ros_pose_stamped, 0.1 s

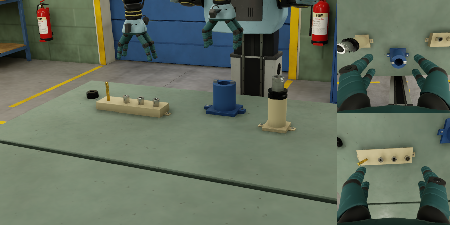R 490 -255 221, 0 0 -100, 0 100 0, 112, tips 19 -66 131, 19 66 131, -19 66 131, -19 -66 131. L 454 67 274, 0 0 -100, 1 -100 0, 85, tips 19 50 131, 19 -51 131, -19 -51 131, -19 51 131. Base. Camera 1915 668 619, -82 -46 -35, -47 88 -5
right_pose: {position: {x: 0.4897, y: -0.2550, z: 0.2211}, orientation: {x: 0.001, y: 1.000, z: 0.002, w: 0.001}}
right_gripper: {position: 0.1117}
right_thumb: {thumb_x: 0.0186, thumb_y: -0.0659, thumb_z: 0.1312}
right_index: {index_x: 0.0186, index_y: 0.0657, index_z: 0.1312}
right_middle: {middle_x: -0.0186, middle_y: 0.0657, middle_z: 0.1312}
right_ring: {ring_x: -0.0186, ring_y: -0.0657, ring_z: 0.1312}
left_pose: {position: {x: 0.4538, y: 0.0672, z: 0.2741}, orientation: {x: 1.000, y: 0.003, z: 0.001, w: 0.001}}
left_gripper: {position: 0.0845}
left_thumb: {thumb_x: 0.0186, thumb_y: 0.0498, thumb_z: 0.1311}
left_index: {index_x: 0.0186, index_y: -0.0510, index_z: 0.1312}
left_middle: {middle_x: -0.0186, middle_y: -0.0510, middle_z: 0.1312}
left_ring: {ring_x: -0.0186, ring_y: 0.0510, ring_z: 0.1312}
base: {forward: 0.0000, left: 0.0000, turn_left: 0.000}

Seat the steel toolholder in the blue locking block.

right_pose: {position: {x: 0.4896, y: -0.2545, z: 0.2213}, orientation: {x: 0.001, y: 1.000, z: 0.002, w: 0.001}}
left_pose: {position: {x: 0.4562, y: 0.1297, z: 0.2550}, orientation: {x: 1.000, y: 0.007, z: 0.001, w: 0.000}}
left_gripper: {position: 0.0644}
left_thumb: {thumb_x: 0.0186, thumb_y: 0.0379, thumb_z: 0.1311}
left_index: {index_x: 0.0186, index_y: -0.0395, index_z: 0.1313}
left_middle: {middle_x: -0.0186, middle_y: -0.0395, middle_z: 0.1313}
left_ring: {ring_x: -0.0186, ring_y: 0.0396, ring_z: 0.1312}
base: {forward: -0.0001, left: 0.0001, turn_left: 0.000}
